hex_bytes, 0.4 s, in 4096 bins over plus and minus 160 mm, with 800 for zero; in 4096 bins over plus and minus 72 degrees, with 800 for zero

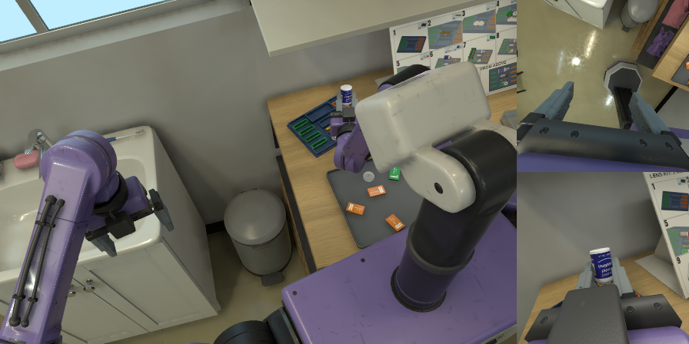R 126 899 851, 6 3 100, 100 0 -6, 31. L -295 623 321, 0 100 0, 92 0 40, 94. Base. Camera 1827, -12 82 56, 99 14 0

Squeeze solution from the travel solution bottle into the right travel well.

800800800800800800FD2800800800800800800000800800800
